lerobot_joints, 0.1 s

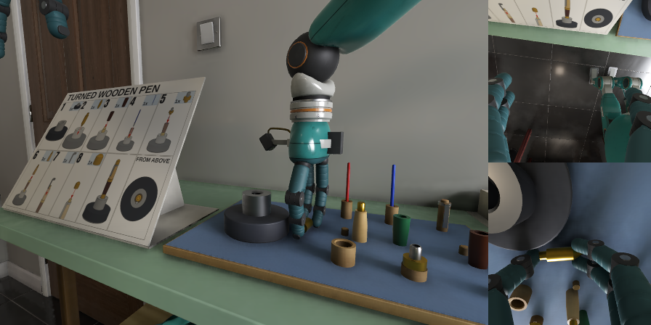R joints 144 20 -122 70 133 -60 71, 543 74 812, 2 0 -100, 98 -18 2, 35, tips 0 -42 145, 12 10 147, -12 10 147. L joints 136 113 -71 116 -60 114 -50, 351 390 1057, 0 0 -100, 0 -100 0, 126, tips 0 75 145, 12 -74 147, -12 -74 147. Torso joints 357. Head 22 7. Camera 177 34 940, 92 37 -12, 37 -93 0
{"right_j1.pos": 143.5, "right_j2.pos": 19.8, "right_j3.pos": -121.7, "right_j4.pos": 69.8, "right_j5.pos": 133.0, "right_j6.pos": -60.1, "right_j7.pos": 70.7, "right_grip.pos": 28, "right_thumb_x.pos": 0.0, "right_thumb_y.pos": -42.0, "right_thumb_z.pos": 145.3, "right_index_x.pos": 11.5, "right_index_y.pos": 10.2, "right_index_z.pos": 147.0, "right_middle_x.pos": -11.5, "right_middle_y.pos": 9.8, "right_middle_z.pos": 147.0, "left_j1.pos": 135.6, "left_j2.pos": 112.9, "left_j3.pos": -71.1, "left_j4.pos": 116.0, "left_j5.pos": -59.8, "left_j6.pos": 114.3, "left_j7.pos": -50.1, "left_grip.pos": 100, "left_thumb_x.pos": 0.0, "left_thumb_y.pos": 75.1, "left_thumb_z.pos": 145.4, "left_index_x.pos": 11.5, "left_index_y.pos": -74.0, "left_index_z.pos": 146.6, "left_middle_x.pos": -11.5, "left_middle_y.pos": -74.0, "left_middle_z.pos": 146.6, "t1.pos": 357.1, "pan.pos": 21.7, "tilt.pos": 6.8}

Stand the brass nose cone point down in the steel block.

{"right_j1.pos": 140.2, "right_j2.pos": 18.8, "right_j3.pos": -119.3, "right_j4.pos": 62.8, "right_j5.pos": 131.7, "right_j6.pos": -63.8, "right_j7.pos": 75.1, "right_grip.pos": 16, "right_thumb_x.pos": 0.0, "right_thumb_y.pos": -30.3, "right_thumb_z.pos": 143.8, "right_index_x.pos": 11.5, "right_index_y.pos": 1.5, "right_index_z.pos": 143.2, "right_middle_x.pos": -11.5, "right_middle_y.pos": 1.7, "right_middle_z.pos": 143.3, "left_j1.pos": 135.5, "left_j2.pos": 113.0, "left_j3.pos": -71.1, "left_j4.pos": 116.1, "left_j5.pos": -59.8, "left_j6.pos": 114.2, "left_j7.pos": -50.2, "left_grip.pos": 100, "left_thumb_x.pos": 0.0, "left_thumb_y.pos": 75.1, "left_thumb_z.pos": 145.4, "left_index_x.pos": 11.5, "left_index_y.pos": -74.0, "left_index_z.pos": 146.6, "left_middle_x.pos": -11.5, "left_middle_y.pos": -74.0, "left_middle_z.pos": 146.6, "t1.pos": 357.7, "pan.pos": 21.6, "tilt.pos": 6.8}
